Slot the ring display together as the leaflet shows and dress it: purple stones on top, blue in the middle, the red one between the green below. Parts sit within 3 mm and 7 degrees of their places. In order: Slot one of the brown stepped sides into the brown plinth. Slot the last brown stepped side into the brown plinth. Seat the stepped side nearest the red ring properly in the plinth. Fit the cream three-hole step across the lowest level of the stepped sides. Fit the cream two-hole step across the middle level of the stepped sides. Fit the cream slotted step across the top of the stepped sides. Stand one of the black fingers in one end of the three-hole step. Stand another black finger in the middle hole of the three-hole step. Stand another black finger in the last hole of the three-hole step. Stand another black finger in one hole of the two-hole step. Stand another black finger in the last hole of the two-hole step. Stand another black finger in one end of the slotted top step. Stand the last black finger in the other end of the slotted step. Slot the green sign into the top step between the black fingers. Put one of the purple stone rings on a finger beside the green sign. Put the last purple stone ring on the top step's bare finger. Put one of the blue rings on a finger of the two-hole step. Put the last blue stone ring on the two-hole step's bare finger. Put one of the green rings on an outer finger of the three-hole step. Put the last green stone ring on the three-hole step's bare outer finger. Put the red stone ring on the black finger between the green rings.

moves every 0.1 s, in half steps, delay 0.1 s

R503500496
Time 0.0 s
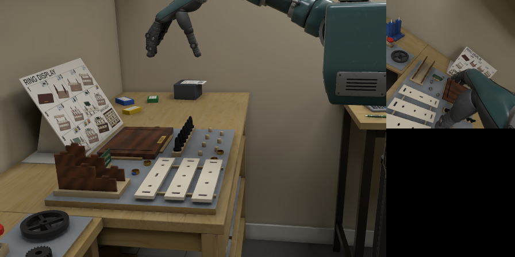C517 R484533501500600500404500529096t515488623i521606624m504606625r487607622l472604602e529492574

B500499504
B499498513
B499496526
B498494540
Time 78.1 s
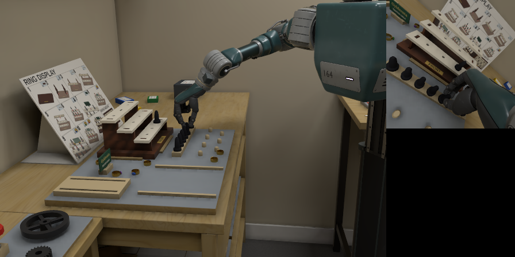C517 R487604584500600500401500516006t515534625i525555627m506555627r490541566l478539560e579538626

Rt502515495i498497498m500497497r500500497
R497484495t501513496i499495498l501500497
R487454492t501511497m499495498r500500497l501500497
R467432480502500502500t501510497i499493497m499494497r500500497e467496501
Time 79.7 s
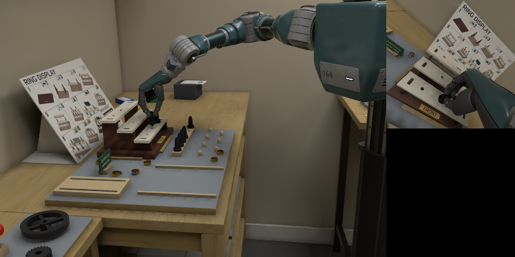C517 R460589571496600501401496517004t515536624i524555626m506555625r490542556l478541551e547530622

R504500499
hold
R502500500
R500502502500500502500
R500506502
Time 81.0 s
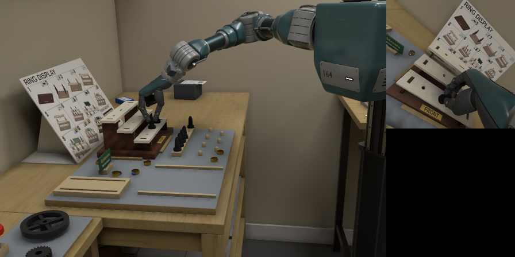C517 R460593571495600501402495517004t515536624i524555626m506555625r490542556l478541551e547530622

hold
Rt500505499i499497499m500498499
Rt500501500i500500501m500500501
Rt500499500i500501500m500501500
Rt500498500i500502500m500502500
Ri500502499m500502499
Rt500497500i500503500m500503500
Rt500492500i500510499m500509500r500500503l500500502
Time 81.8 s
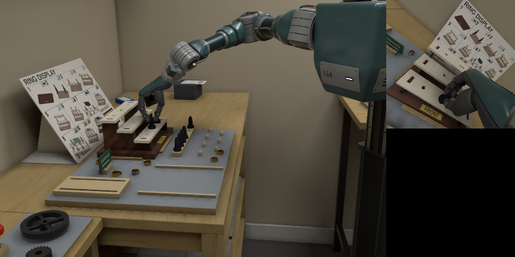C517 R460594571495600501402495517009t515534624i524557626m506558625r490542556l478541551e547530622

R504496499t500493500i500509500r500499504l500499503
Rt500496500i500506500r500498507l501498506
Rr500499505l500499503
R502484498r500500504l500500502
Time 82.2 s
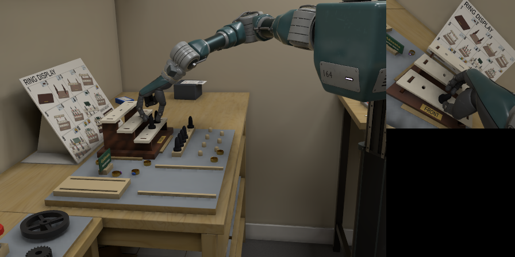C517 R460593571495600501401495517024t515527624i524567626m506566625r490541560l478540554e547530622

R502460498r500500502l500500502
R514444492r500500502
R534450479500500498500r500500502
R555470465l500500501
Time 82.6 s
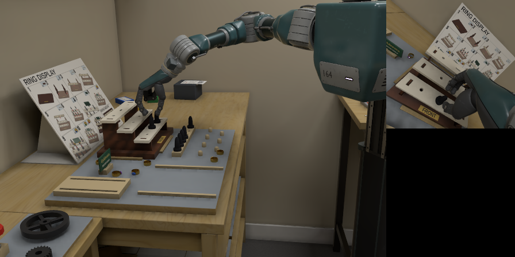C517 R461587570495600501401495517025t515527624i524567626m506567625r490540565l478540558e548530622

R573492452499500496500l501500501e514510502
R580516447e510508502
R578536448499500496500l501500501e502506498
R562558460
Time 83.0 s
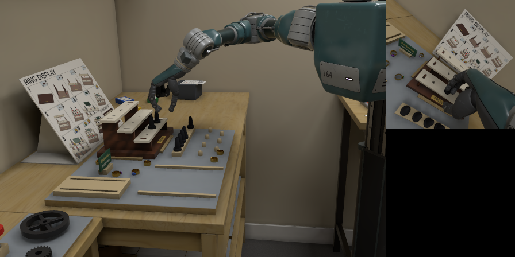C517 R473585562497600500401497517025t515527624i524567626m506567625r490540566l479540559e551531623

R541572473499500496500
R523576486
R510564491
R505542497
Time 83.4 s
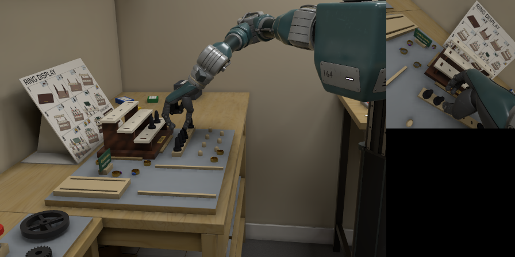C517 R482598556499600500401499517025t515527624i524567626m506567625r490540566l479540559e547530622

R504518499
hold
hold
hold
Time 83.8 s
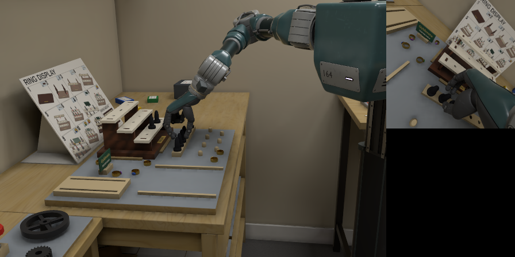C517 R483604556500600500401500517025t515527624i524567626m506567625r490540566l479540559e545530621

Rt500502500i500496500m500497500
Rt500505500i500494500m500495500
Ri500494500
Rt500504500i500494500m500495500
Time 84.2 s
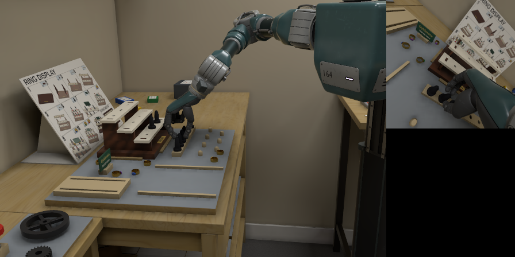C517 R483603556500600500401500517018t515530624i524562626m506563625r490540566l479540559e545530621

Rt500504500i500494500m500495500
Rt500504500i500494500m500495500
Rt500504500i500493500m500495500
R502500498t500502500i499495499m500495500
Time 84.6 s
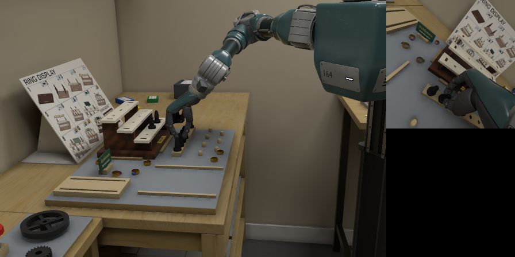C517 R483603556500600500401500517007t515534624i524556626m506557625r490540566l479540559e545530621

Rt500501500m500499500
Rt501506498i499496498m500499498r500500499
Rt501511496i499495498m500497497r500500497l500500498
Rt502513496i498494498m500495498
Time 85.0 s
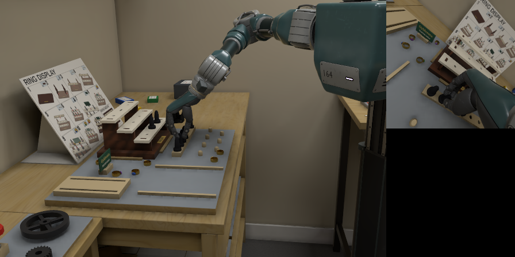C517 R483604556500600500401500517005t515535624i524553626m506556625r490540566l479540559e545530621

R500494498m500495498r500500497l500500497
R496472497t501511497i498493498r500500497
R486450498t501510497m500494497r500500497l501500498
R460438497502500502500r500500497l501501498
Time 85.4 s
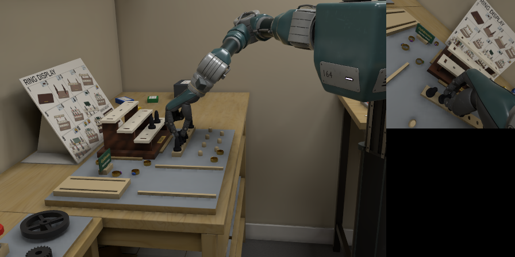C517 R482600555500600500401500517004t515536624i524554626m506556625r490540562l479540556e546530621

R436442497501500504500
R418454494501500504500r500501497l500500498
R414468493501500504500
R426484496l500500498
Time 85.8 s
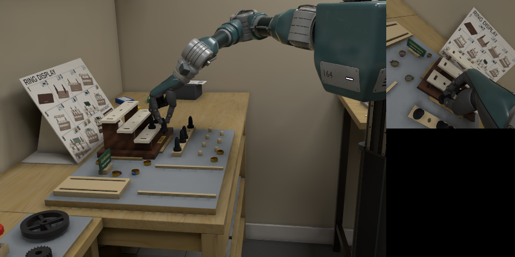C517 R468590555498600500401498517004t515536624i524553626m506556625r491541558l479540553e541528620

R444496497502500502500r499501498
R472500497
R492500499r499501499l500501499
hold
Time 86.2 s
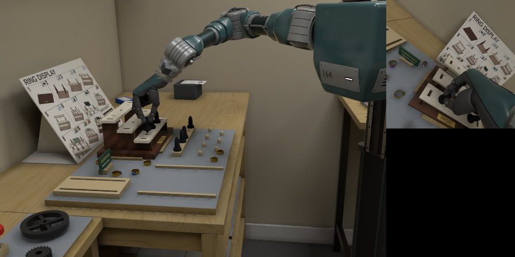C517 R458589555497600501401497517004t515536624i524553626m506556625r490542556l479541552e534526616

hold
hold
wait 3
R502500500500500502500
R500502502497500504500
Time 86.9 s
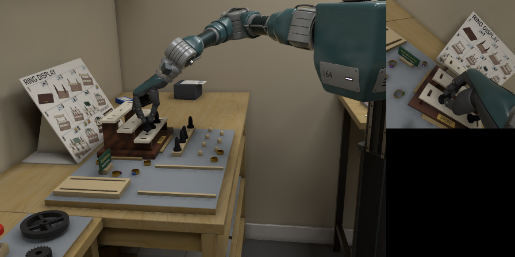C517 R458589555497600501401496517004t515536624i524553626m506556625r490542556l478541551e534526616

R499506504497500504500
R502508502
R502510498
R502510498
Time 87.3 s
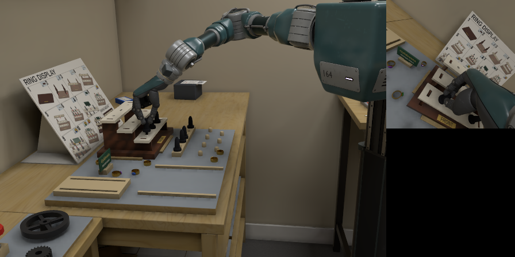C517 R458591556495600500402495517004t515536624i524553626m506556625r490542556l478541551e535526616

R502510498
R504510499
R502506498
R502502498
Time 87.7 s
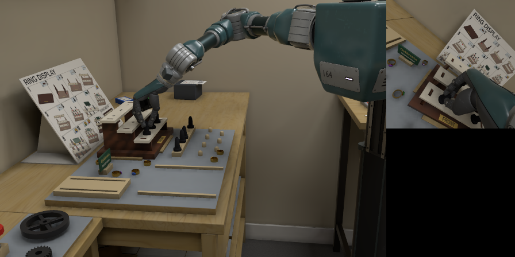C517 R457593556495600500402495517004t515536624i524553626m506556625r490542556l478541551e534527616

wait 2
Rt501505499i499497499m500497499
Rt500499500i500499500m500499500
Ri500501500m500501500
Rt500499500i500502500m500502500
Rt500498500i500503500m500503500
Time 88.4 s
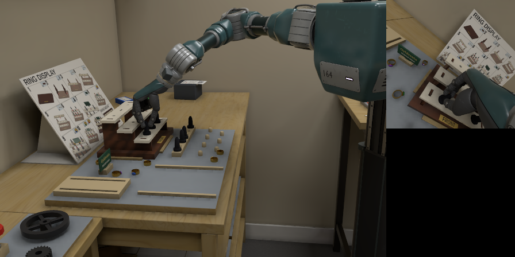C517 R457593556495600500402495517006t515534624i525554626m506557625r490542556l478541551e534527616

Rt500497500i500503500m500503500
Rt500492500i501512499m500509500r500500503l500499501
Rt500494500i499511499m500507500r500499504l500498505
Ri499508499r501497505
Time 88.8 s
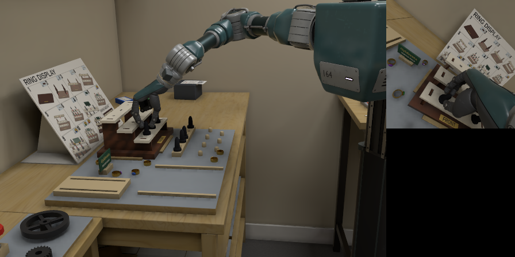C517 R457593556495600500402495517019t514529624i525562626m506564625r490542558l478541552e534527616

R502496500i499502500r500499505l500499503
Rt501500500r500500504l501500502
Rr500501503
R502484498r500500502l501500502
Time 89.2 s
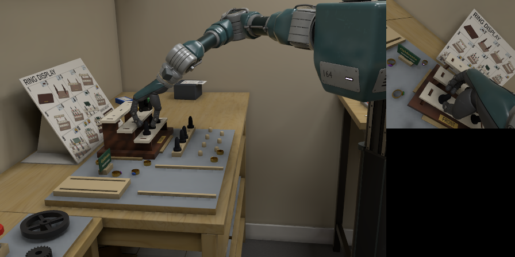C517 R457593556495600500402495517025t515527624i524567626m506566625r490540564l478539557e534527616

R502460498r500500502l500500502
R515444492
R539448484500500498500l500500501
R563466474501500496500
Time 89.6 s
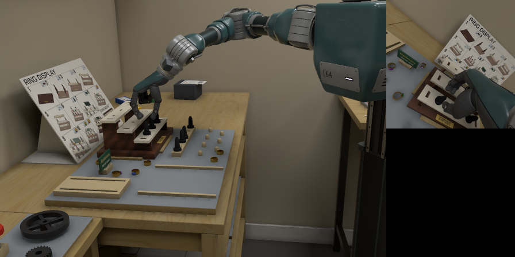C517 R459585555495600500402495517024t515527624i524567626m506566625r490540566l478539559e535526617

R583488467501500496500
R587514466501500496500
R583540467501500494500
R563562476
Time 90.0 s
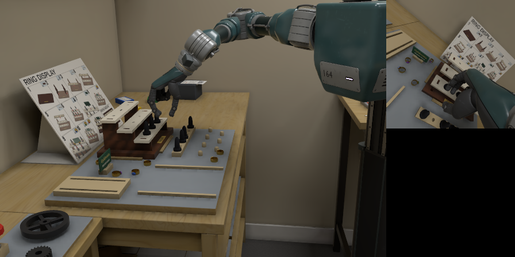C517 R475585549497600500401497517024t515527624i524567626m506566625r490540566l478539559e538527618

R537578486501500496500
R517578495
R507564497498500498500
R504540499
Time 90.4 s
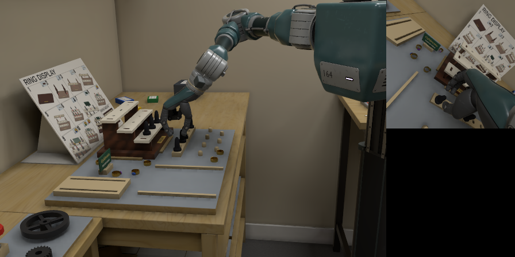C517 R481600546499600501401499517024t515527624i524567626m506566625r490540566l478539559e535528617

R504518499
hold
hold
Rt500503500i500496500m500497500
Rt500505500i500494500m500495500
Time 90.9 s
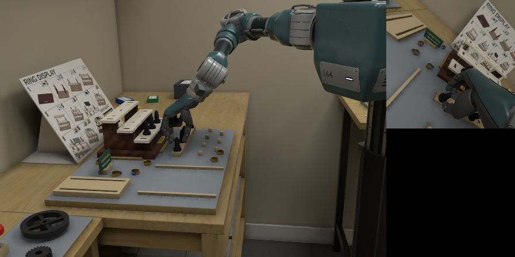C517 R481604546500600500401500517024t515527624i524567626m506566625r490540566l478539559e534529616

Ri500494500m500495500
Rt500504500i500494500m500494500
Rt500504500i500494500m500494500
Rt500504500i500494500m500494500
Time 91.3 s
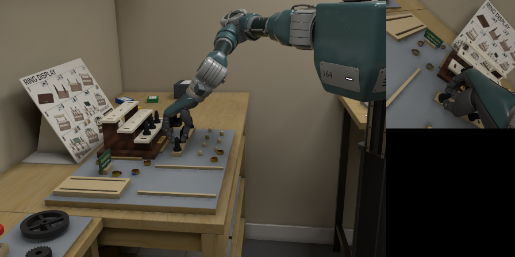C517 R481603546500600500401500517013t515532624i524560626m506560626r490540566l478539559e534529616

Rt500504500i500493500m500494500
Rt500501499i500498499m500499499
R502500498t500506498i499497498m500498498r500500499
Rt501511496i498496497m499496497r500500497l501500497
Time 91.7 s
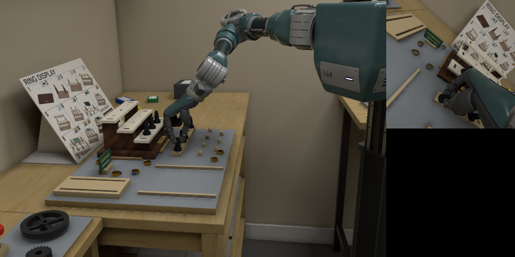C517 R481603546500600500401500517006t515534625i524554626m507556626r490540566l478539559e534529616

R502494498t501512496m499495498
R500470500i499495498r500500497
R493442503502500502500t501510497i499494498r500500497l501500498
R480418509l501500498
